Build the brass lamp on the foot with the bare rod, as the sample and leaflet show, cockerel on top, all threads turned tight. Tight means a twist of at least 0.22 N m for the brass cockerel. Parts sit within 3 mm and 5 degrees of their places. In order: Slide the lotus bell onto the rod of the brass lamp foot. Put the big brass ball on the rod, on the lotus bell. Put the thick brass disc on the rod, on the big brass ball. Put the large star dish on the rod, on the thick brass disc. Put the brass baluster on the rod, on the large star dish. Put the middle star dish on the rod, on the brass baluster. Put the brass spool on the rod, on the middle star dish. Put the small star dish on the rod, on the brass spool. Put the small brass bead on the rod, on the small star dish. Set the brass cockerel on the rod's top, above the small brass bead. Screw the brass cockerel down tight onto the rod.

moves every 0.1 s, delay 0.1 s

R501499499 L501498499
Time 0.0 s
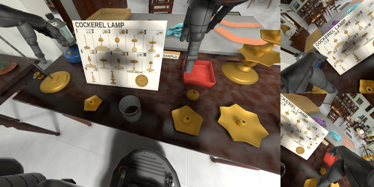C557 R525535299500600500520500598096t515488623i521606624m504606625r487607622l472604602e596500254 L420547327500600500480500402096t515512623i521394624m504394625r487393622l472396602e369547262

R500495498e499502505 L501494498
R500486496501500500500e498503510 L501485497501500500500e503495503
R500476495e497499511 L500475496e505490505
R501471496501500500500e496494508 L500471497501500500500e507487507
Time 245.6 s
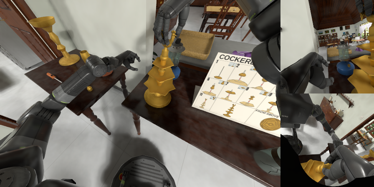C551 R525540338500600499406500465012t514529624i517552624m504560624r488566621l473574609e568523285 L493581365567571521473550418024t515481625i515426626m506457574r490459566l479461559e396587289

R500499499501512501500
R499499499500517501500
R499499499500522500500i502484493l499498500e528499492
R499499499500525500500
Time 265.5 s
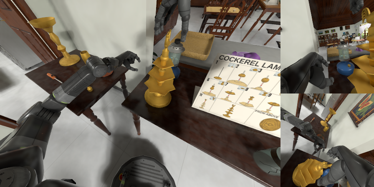C551 R524532339501600500427501568085t515496625i521596625m504597625r488597622l473598606e591513271 L493581365567571521473550418024t515481625i515426626m506457574r490459566l479461559e396587289

R478481462e501485487
R473495451e507488486
R473503448e509490486
R473507447e508490486
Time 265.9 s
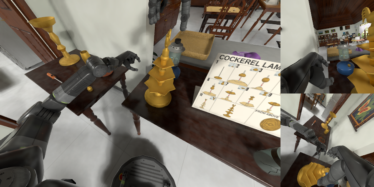C551 R517523327501600500427501568085t515496625i521597625m504597625r488597622l473598606e590506267 L493581365567571521473550418024t515481625i515426626m506457574r490459566l479461559e396587289

R474510448
R476510450
R478509455
R483507465
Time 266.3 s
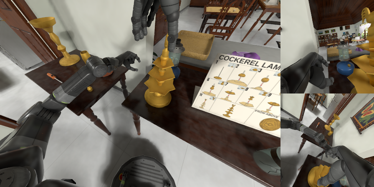C551 R506527307501600501427501568085t515496625i521597625m504597625r488597622l473598606e593502262 L493582365567571521473550418024t515481625i515426626m506457574r490459566l479461559e396587290

R487505474e498492493
R494503486e499495495
Re500498498
hold
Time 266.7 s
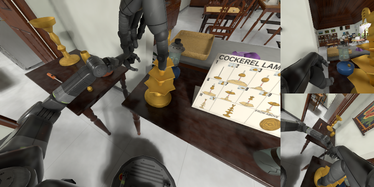C551 R500529296501600500427501568085t515496625i521597625m504597625r488597622l473598606e592499259 L493581366567571521473550418024t515481625i515426626m506457574r490459566l479461559e396587290

hold
hold
hold
hold
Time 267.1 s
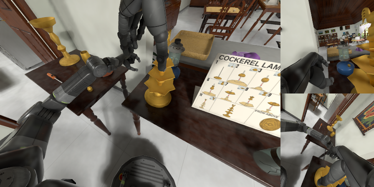C551 R500529296501600500427501568085t515496625i521597625m504597625r488597622l473598606e592499259 L493582366567571521473550418024t515481625i515426626m506457574r490459566l479461559e396587290

hold
hold
hold
hold
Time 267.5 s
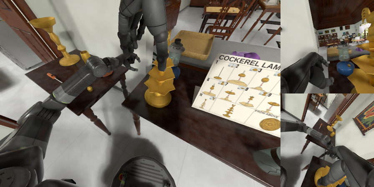C551 R500529296501600500427501568085t515496625i521597625m504597625r488597622l473598606e592499259 L493582366567571521473550418024t515481625i515426626m506457574r490459566l479461559e396587290

hold
hold
hold
hold
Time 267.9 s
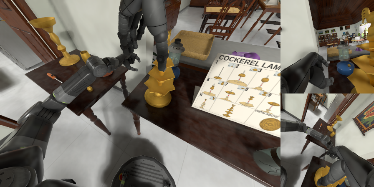C551 R500529296501600500427501568085t515496625i521597625m504597625r488597622l473598606e592499259 L493582366567571521473550418024t515481625i515426626m506457574r490459566l479461559e396587290

done
